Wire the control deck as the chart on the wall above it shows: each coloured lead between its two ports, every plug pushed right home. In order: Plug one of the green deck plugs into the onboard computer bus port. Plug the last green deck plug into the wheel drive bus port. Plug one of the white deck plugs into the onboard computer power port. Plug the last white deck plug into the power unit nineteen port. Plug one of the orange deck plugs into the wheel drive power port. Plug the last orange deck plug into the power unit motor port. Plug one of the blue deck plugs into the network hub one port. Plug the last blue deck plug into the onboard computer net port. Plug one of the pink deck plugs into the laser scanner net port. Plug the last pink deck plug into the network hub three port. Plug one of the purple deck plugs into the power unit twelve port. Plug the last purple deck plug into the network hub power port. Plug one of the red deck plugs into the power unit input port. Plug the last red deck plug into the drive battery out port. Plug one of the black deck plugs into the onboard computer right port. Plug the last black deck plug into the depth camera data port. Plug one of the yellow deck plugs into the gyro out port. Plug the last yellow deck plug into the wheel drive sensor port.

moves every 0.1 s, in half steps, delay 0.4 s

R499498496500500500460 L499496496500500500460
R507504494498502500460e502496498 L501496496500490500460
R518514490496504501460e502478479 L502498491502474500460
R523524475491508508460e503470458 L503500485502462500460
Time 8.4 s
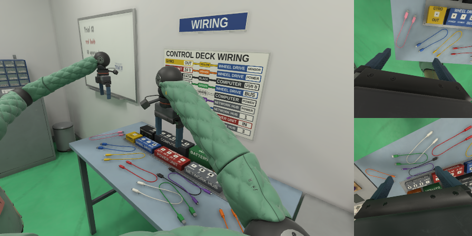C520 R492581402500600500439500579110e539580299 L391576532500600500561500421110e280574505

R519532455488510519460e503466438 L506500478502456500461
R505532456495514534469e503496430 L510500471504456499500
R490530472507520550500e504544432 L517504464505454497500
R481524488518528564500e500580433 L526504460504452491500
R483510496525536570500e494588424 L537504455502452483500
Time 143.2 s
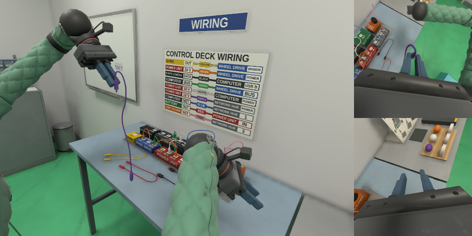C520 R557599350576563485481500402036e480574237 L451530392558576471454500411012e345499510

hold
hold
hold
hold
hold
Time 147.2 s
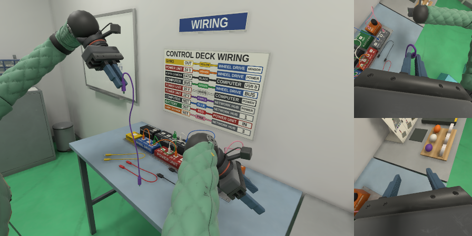C520 R557599350576563485481500402075e480574237 L459531392557577470454500411012e349500508

L585508494500496498500e570522464
L587506494e572522462
L586508492e571524458
L582512493500498498500e569528459
L570524493e560530467
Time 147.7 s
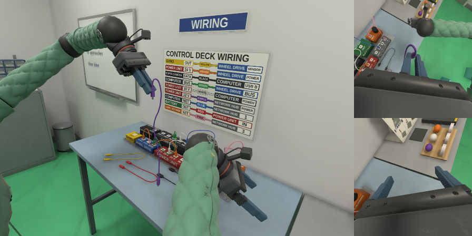C520 R557599350576563485481500402110e480573237 L481535389558576471455500411012e364502500

L554538496e554534474
L532562497500498500500e542538487
L513582501e533540499
L495594507e521540512
L481596518e509542525
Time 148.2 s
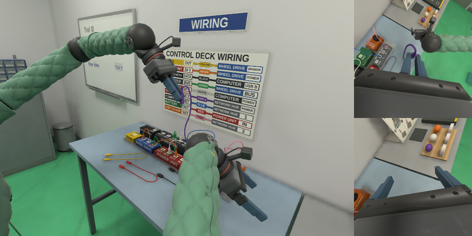C520 R557599350576563485481500402110e480573237 L503540387558576472457500410012e379507491

L465596536e494544540
R494496501 L449594556500498500500e477546556
R483498514500504500500 L437590569e465546565
R467504528500510500500 L432586574e457548568
R443512549500518502500 L431588576e454550569
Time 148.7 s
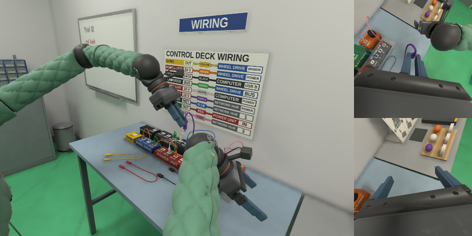C520 R557599350576563485481500402110e480573237 L505563389559576473458500409012e383514493

R424518565501524504500 L432586574e452550563
R409522579501530504500 L432590576e448554564
R407524579501532504500 L434584574e448556560
R417520571500528502500 L442570562e455550549
R434514555500520502500e535480589 L455554547500500500500e465542536
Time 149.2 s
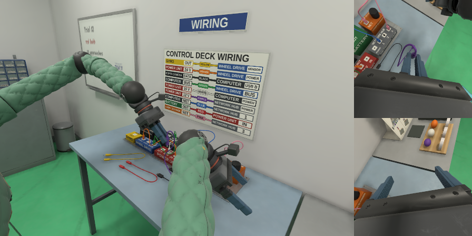C520 R549601357574564479472500404110e484572243 L489587408559576473458500409012e371524510

R444512545500518502500e525444578 L461546537e471536529
R439512548500520500500e520412592 L458552544e464540534
R427516561500524500500e519396617 L449562556e453548539
R419520571500526500500e515402634 L441574568e442556543
R419530571498524500500e511428637 L436580571e436560543
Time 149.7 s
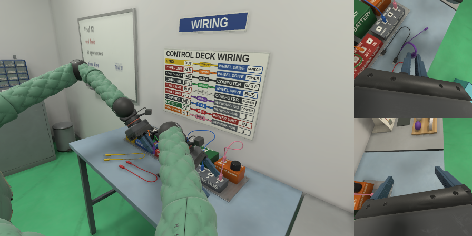C520 R529607375566566463451500413110e496570267 L475606424559576473458500409012e357534525

R431542560498520500500e508460621 L442574564e441558537
R444550545500516500500e503468608 L457556546e454544526
R458550534500510500500e497464593 L471534527
R468540523500506502500e494468575 L485516514
R479524515e496486550
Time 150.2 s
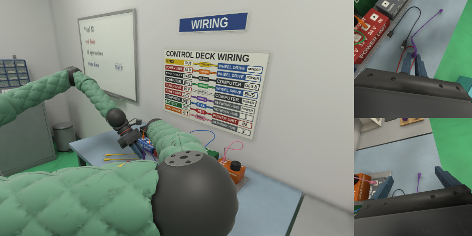C520 R511614391558565450435500424110e500546295 L462624440559576473458500409012e342546535

R489510506
hold
hold
hold
hold
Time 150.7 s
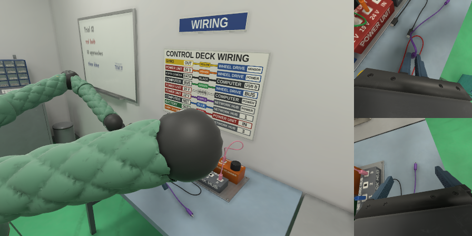C520 R502624398554565446429500429110e499537314 L457631445559576473458500409012e334552539

hold
R500498498
hold
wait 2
R504504491500504500460
R514512481500508500460
